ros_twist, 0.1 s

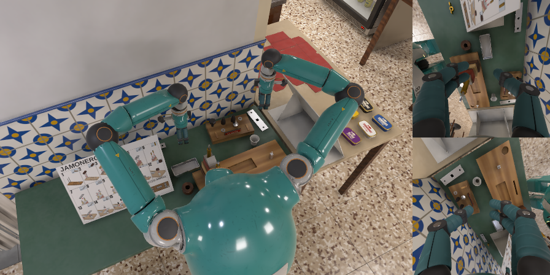R 394 -329 348, 1 1 -100, -92 38 0, 28, tips 0 -23 145, 12 22 146, -12 22 146. L 400 33 312, -3 2 -100, 97 -25 -4, 43, tips 0 31 146, 12 -30 147, -12 -30 147. Base. Camera -308 235 1336, 52 -23 -82, -41 -91 -1

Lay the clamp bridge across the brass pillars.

right_twist: {linear: {x: 0.000, y: 0.000, z: 0.000}, angular: {x: 0.00, y: 0.00, z: 0.00}}
right_gripper: {position: 0.028}
right_thumb: {thumb_x: 0.000, thumb_y: 0.000, thumb_z: 0.000}
right_index: {index_x: 0.000, index_y: 0.000, index_z: 0.000}
right_middle: {middle_x: 0.000, middle_y: 0.000, middle_z: 0.000}
left_twist: {linear: {x: 0.131, y: 0.157, z: -0.018}, angular: {x: -0.09, y: -0.10, z: 0.51}}
left_gripper: {position: 0.044}
left_thumb: {thumb_x: 0.000, thumb_y: 0.000, thumb_z: 0.000}
left_index: {index_x: 0.000, index_y: 0.000, index_z: 0.000}
left_middle: {middle_x: 0.000, middle_y: 0.000, middle_z: 0.000}
cmd_vel: {linear: {x: 0.000, y: 0.000}, angular: {z: 0.00}}
